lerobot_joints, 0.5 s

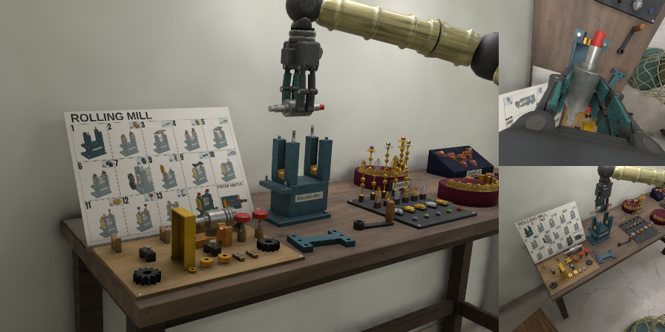R joints 120 61 75 91 105 100 -28, 748 -462 282, 1 1 -100, -84 55 0, 41. Torso joints 542. Base. Camera 369 740 400, 37 -90 -22, -92 -39 4
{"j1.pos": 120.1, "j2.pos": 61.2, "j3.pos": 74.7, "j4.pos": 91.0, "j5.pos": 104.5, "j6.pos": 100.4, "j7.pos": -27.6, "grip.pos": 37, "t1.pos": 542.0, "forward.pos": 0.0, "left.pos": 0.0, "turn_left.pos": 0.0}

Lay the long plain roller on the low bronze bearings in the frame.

{"j1.pos": 118.5, "j2.pos": 64.5, "j3.pos": 72.8, "j4.pos": 93.7, "j5.pos": 102.8, "j6.pos": 97.8, "j7.pos": -28.6, "grip.pos": 28, "t1.pos": 542.4, "forward.pos": 0.0, "left.pos": 0.0, "turn_left.pos": 0.0}
